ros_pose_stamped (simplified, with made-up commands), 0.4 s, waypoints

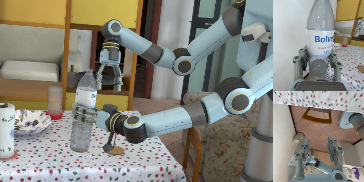R 562 -239 338, 8 42 -90, -99 -9 -13, 58. L 692 -55 322, 58 -82 -2, -81 -57 -11, 58. Camera 959 1350 838, -29 -91 -29, -96 27 10
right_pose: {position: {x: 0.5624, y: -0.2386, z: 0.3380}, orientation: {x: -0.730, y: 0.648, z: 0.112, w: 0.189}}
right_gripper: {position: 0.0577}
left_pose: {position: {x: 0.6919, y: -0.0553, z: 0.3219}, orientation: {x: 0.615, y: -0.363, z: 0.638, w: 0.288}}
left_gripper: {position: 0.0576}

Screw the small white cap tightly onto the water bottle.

right_pose: {position: {x: 0.5088, y: -0.3174, z: 0.2738}, orientation: {x: -0.794, y: 0.583, z: 0.089, w: 0.146}}
left_pose: {position: {x: 0.6937, y: -0.0629, z: 0.3224}, orientation: {x: 0.615, y: -0.372, z: 0.637, w: 0.279}}
left_gripper: {position: 0.0518}
